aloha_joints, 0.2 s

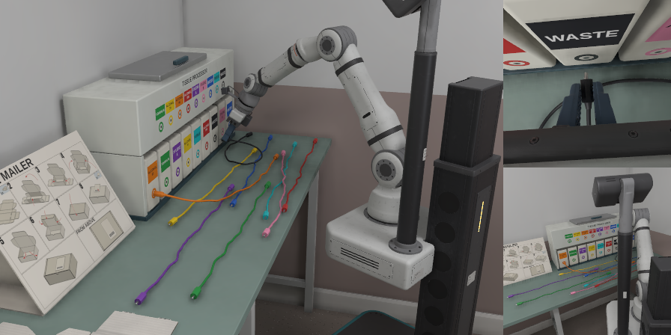R joints -1 30 94 25 32 -46, 715 65 72, 43 23 -87, 49 -87 0, 14. Torso joints 345. Base. Camera -762 1444 713, 65 -67 -35, -71 -70 0
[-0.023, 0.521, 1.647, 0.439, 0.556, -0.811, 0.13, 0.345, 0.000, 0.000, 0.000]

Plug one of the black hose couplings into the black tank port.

[-0.023, 0.521, 1.647, 0.440, 0.556, -0.812, 0.00, 0.345, 0.000, 0.000, 0.000]
